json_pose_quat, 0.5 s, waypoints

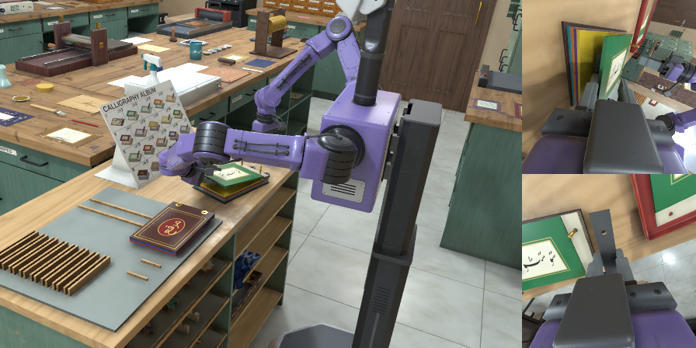R 416 -281 886, 0 0 -100, -34 -94 0, 27. L 505 -42 871, -30 -82 -48, -16 -45 88, 38. Base. Camera -96 1331 1614, 27 -86 -44, -94 -34 8
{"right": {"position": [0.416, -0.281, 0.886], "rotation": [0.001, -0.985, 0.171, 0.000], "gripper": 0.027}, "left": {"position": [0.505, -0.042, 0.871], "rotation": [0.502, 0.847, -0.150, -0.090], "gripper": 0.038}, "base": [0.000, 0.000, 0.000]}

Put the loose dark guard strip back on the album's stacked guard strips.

{"right": {"position": [0.432, -0.244, 0.884], "gripper": 0.017}, "left": {"position": [0.507, -0.035, 0.859], "rotation": [0.406, 0.897, -0.159, -0.072]}}
